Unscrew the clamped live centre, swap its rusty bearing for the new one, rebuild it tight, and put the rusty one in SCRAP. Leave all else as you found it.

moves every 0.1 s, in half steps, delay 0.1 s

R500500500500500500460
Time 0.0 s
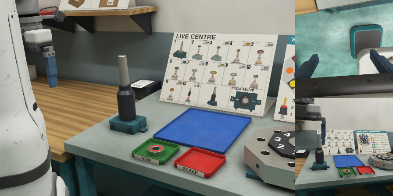C519 R429550438500600500580500440110e450475349

R507496512500504500460
R518492531500512500460
R533486556500522500460
R548480577500530500460
R559476589500536500461
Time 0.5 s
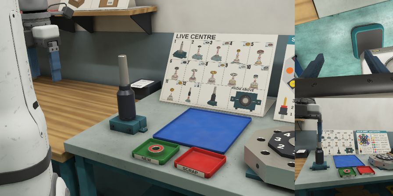C519 R434548446500600500573500432082e449476354

R565474590500538500500
R571474588500538500500
R575476584502538498500
R579480580502538498500
R578482574502536500500
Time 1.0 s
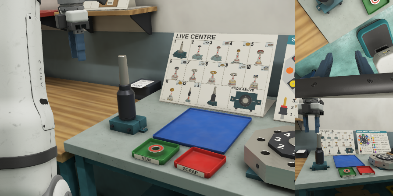C519 R452541468500600500546500411048e451480374

R568488562500530500500
R553492545500522500500
R530496526500514498500
R513496509
hold
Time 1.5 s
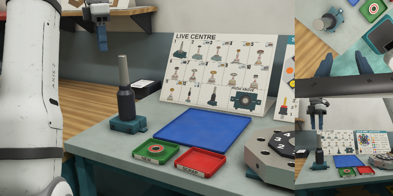C519 R465539481500600499526499404048e456486389

hold
hold
B504500500
B513500500
B524500500
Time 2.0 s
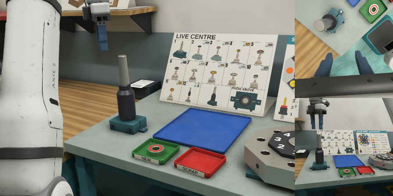C519 R466539481500600500527500404048e456486389

B533500499
B538500499
B538500499
R500500500 B533500499
B522500498
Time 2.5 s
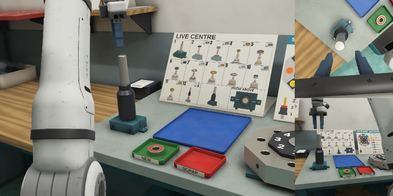C519 R477539495500600499527499404048e466486402

B510500498
R496496496502500500500
R498498498
hold
hold
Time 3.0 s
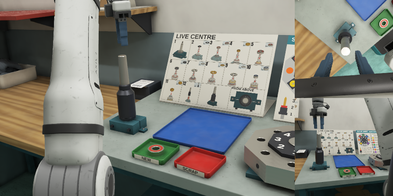C519 R479539499500600500527500404048e469486406

hold
R498508496500508500500 B500500500
R496518496500518500500
R494530492500526500500
R493540490500528500500
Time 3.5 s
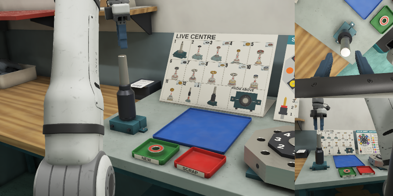C519 R478541498500600500518500402048e469486406

R496558492500522500500
R498570496
R498566500
R498552498
R500528498
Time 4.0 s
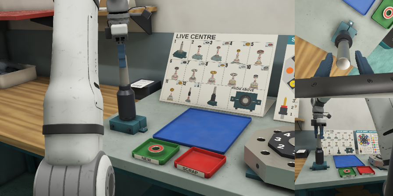C519 R477557497500600500506500400048e469485405

R500510500
hold
R500500500500500500460
R500500500500500500460
R500498498500500500460
R500498500500500500461
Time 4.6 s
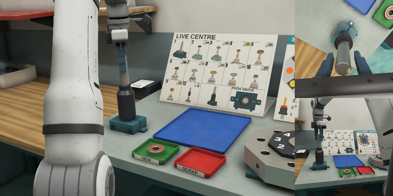C519 R477559497500600500506500400039e469486406

hold
hold
R500500498500494500500
R500500498500458500500
R500498498498416500500
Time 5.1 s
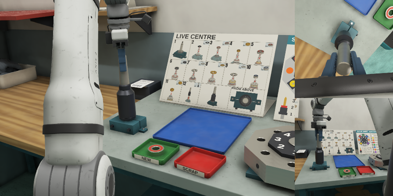C519 R477559497500600500507500400028e469486406

R500498498498390500500
R500498498498386500500
R500498498500388500500
R500498498500390500500
R500498498500388498500
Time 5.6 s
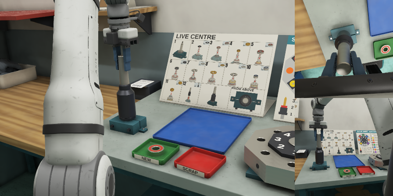C519 R477559497500600500581500441028e469486406

R500498498500388498500
R500498498500390498500
R500498498500390498500
R500498498500388498500
R500498498500388498500
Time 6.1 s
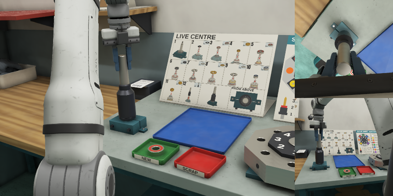C519 R477559497499600500594501535028e469486406

R500498498500390498500
R500498498500390498500
R500498498500388498500
R500498498500388500500
R500498498502390500500
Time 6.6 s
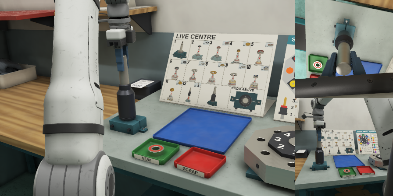C519 R477559497500600500521500598028e469486406

R500498498502390500500
R500498498500390500500
R500498498500388500500
R500498498500388500500
R500498498500396500500
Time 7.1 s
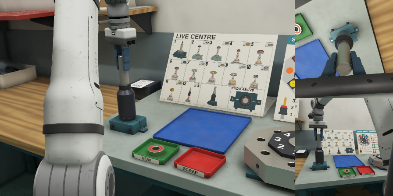C519 R477559497500600500430500572028e469486406

R500498498500434500500
R500498498500474500500
hold
hold
R500500498500500500510
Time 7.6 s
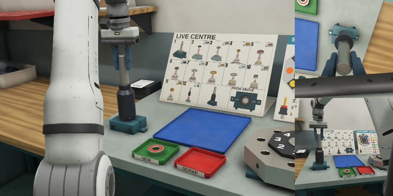C519 R477559497500600500405500530028e469486406

R500500498500500500508
hold
R500498500
R500498500500508500500
R500498500500546500500
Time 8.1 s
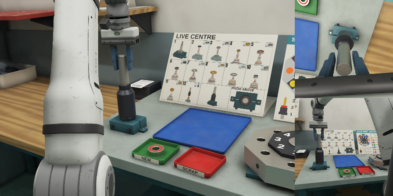C519 R477559497500600500405500530036e469486406

R500500500500590500500
R500500500500612500500
R500500500500618500500
R500500500500618500500
R500500500500618500500
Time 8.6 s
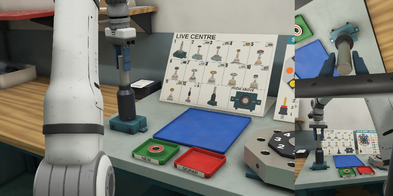C519 R477559497500600500449500586036e469486406

R500500498500618500500
R500500498500618500500
R500498500500616500500
R500500500500616500500
R500500500500618500500
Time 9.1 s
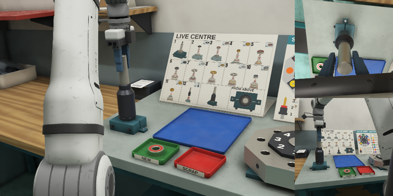C519 R477559497500600500549500587036e469486406

R500500500500618500500
R500498500500618500500
R500500500500618500500
R500500500500618500500
R500500500500616500500
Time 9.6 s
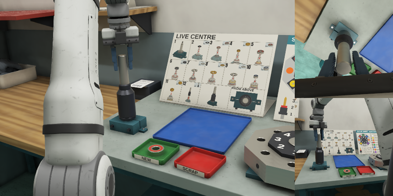C519 R478559497500600500600500501036e469486406

R500500500500616500500
R500500500500618500500
R500500500500618500500
R500498500500618500500
R500498498500618500500
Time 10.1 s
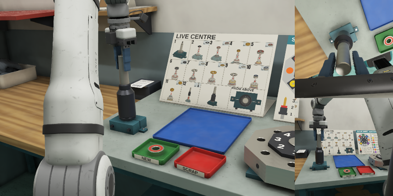C519 R478559497500600500542500409036e469486406

R500500498500618500500
R500500500502616500500
R500500500502610500500
R498498500500572500500
hold
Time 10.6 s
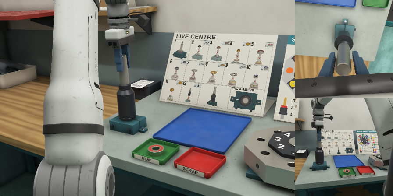C519 R478559497500600500446500416036e469486406

R500500500
R500500500500500500464
hold
R500500500
hold
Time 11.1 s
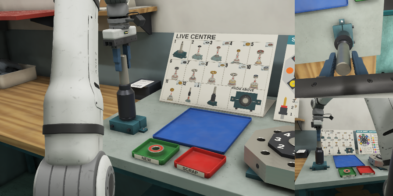C519 R478559497500600500442500419029e469486406

R500500498500492500500
R500500498500452500500
R500500498500410500500
R500500498500386500500
R500500498500382500500
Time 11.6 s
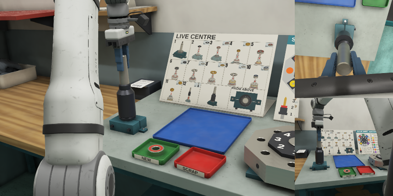C519 R478559497500600500479500402028e469486406

R500500498500382500500
R500500498500382500500
R500500496500380500500
R500500496500380500500
R500500496500382500500
